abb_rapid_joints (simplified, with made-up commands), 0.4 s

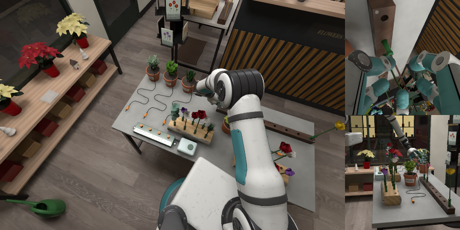R joints -41 63 84 112 -52 -43, 637 267 167, 54 -49 -68, 51 -46 73, 41, tips 0 -29 147, 27 -9 146, 17 23 147, -17 23 147, -26 -8 146. Torso joints 886. Base. Camera -4 227 993, 39 26 -88, 56 -83 0
MoveAbsJ [-41.4,63.0,84.0,112.3,-51.6,-43.2], v10, fine, tool0;
g_MoveTo 40.6;
Set_thumb [0.0,-28.7,147.1];
Set_index [26.6,-8.7,146.4];
Set_middle [16.5,22.7,146.6];
Set_ring [-16.5,22.7,146.6];
Set_little [-26.1,-8.3,146.2];
Set_torso [886.0];
Set_base [0.0,0.0,0.0];

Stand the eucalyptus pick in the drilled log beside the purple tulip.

MoveAbsJ [-39.4,74.7,64.8,125.9,-63.8,-45.6], v200, fine, tool0;
g_MoveTo 40.1;
Set_thumb [0.0,-29.1,147.1];
Set_index [26.7,-8.8,146.4];
Set_middle [17.3,23.0,146.6];
Set_ring [-17.3,23.0,146.6];
Set_little [-26.2,-8.4,146.1];
